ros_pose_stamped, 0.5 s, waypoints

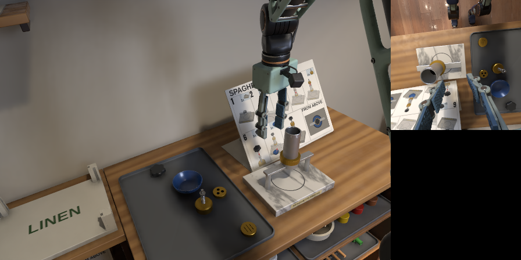R 490 -152 251, 1 -1 -100, -15 99 -1, 55. Base. Camera 1 288 679, 76 -33 -55, -46 -88 -10
pose: {position: {x: 0.4900, y: -0.1517, z: 0.2513}, orientation: {x: -0.073, y: 0.997, z: -0.004, w: 0.004}}
gripper: {position: 0.0549}
base: {forward: 0.0000, left: 0.0000, turn_left: 0.000}

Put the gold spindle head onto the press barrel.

pose: {position: {x: 0.5012, y: -0.0987, z: 0.2248}, orientation: {x: -0.391, y: 0.920, z: -0.004, w: 0.004}}
gripper: {position: 0.0580}
base: {forward: 0.0000, left: 0.0001, turn_left: 0.001}
